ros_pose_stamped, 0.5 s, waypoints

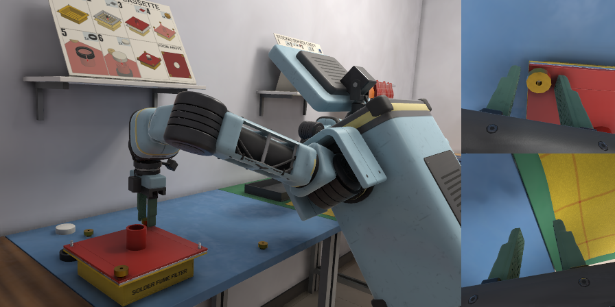R 397 -199 91, 0 -1 -100, -9 -100 1, 35. L 492 437 89, 1 1 -100, -99 15 -1, 41. Base. Camera -293 997 410, 66 -74 -15, -74 -67 4
right_pose: {position: {x: 0.3971, y: -0.1992, z: 0.0906}, orientation: {x: 0.999, y: -0.043, z: -0.002, w: 0.004}}
right_gripper: {position: 0.0355}
left_pose: {position: {x: 0.4917, y: 0.4366, z: 0.0888}, orientation: {x: -0.652, y: 0.758, z: 0.000, w: 0.005}}
left_gripper: {position: 0.0413}
base: {forward: 0.0000, left: 0.0000, turn_left: 0.000}

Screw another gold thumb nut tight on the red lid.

right_pose: {position: {x: 0.3974, y: -0.1992, z: 0.0904}, orientation: {x: 0.999, y: -0.043, z: -0.002, w: 0.004}}
left_pose: {position: {x: 0.4914, y: 0.4365, z: 0.0898}, orientation: {x: -0.936, y: 0.353, z: 0.002, w: 0.005}}
base: {forward: -0.0001, left: 0.0000, turn_left: 0.000}
